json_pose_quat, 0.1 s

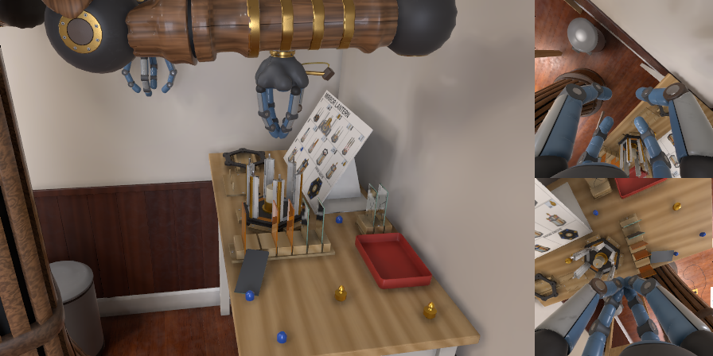R 550 -77 312, 0 -2 -100, -100 6 0, 2, tips 0 -10 181, 11 0 181, 0 11 181, -11 0 180. L 465 491 300, 1 0 -100, 57 82 0, 66, tips 0 43 179, 42 0 179, 0 -42 179, -42 0 179. Camera -122 -893 694, 55 71 -44, 80 -60 3
{"right": {"position": [0.550, -0.077, 0.312], "rotation": [0.007, 0.684, -0.729, 0.005], "gripper": 0.002, "thumb": [0.000, -0.010, 0.181], "index": [0.011, 0.000, 0.181], "middle": [0.000, 0.011, 0.181], "ring": [-0.011, 0.000, 0.180]}, "left": {"position": [0.465, 0.491, 0.300], "rotation": [0.003, 0.299, 0.954, -0.001], "gripper": 0.066, "thumb": [0.000, 0.043, 0.179], "index": [0.042, 0.000, 0.179], "middle": [0.000, -0.042, 0.179], "ring": [-0.042, 0.000, 0.179]}}

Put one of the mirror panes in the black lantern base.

{"right": {"position": [0.549, -0.082, 0.317], "rotation": [0.005, 0.668, -0.744, -0.003], "gripper": 0.000, "thumb": [0.000, -0.008, 0.178], "index": [0.007, 0.001, 0.177], "middle": [-0.001, 0.007, 0.177], "ring": [-0.008, 0.001, 0.177]}, "left": {"position": [0.464, 0.482, 0.299], "rotation": [0.004, 0.303, 0.953, 0.000], "gripper": 0.075, "thumb": [0.000, 0.049, 0.179], "index": [0.049, 0.000, 0.179], "middle": [0.000, -0.049, 0.179], "ring": [-0.049, 0.000, 0.179]}}
